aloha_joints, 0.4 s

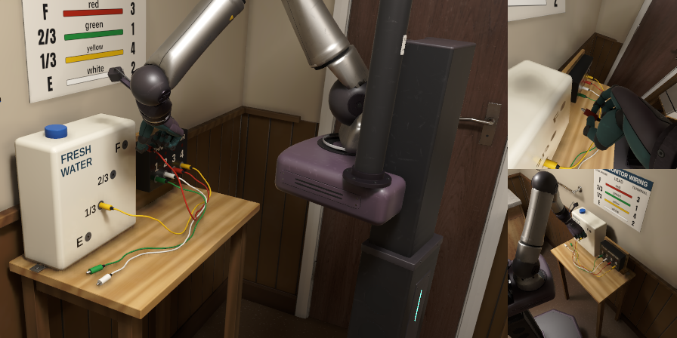R joints -36 37 22 104 122 -71 -5, 435 253 1025, 37 8 -93, 21 -98 0, 0, tips 20 36 106, 18 57 108, 6 45 62, -10 43 56, -22 42 51. Torso joints 776. Base. Camera -423 996 1420, 56 -75 -35, -78 -62 8
[-0.625, 0.650, 0.381, 1.815, 2.133, -1.244, -0.079, 0.00, 0.020, 0.036, 0.106, 0.018, 0.057, 0.108, 0.006, 0.045, 0.062, -0.010, 0.043, 0.056, -0.022, 0.042, 0.051, 0.776, 0.000, 0.000, 0.000]

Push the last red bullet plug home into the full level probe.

[-0.596, 0.665, 0.385, 1.781, 2.127, -1.228, -0.156, 0.00, 0.022, 0.049, 0.099, 0.020, 0.046, 0.102, 0.006, 0.045, 0.062, -0.010, 0.043, 0.055, -0.021, 0.042, 0.051, 0.776, 0.000, 0.000, 0.000]
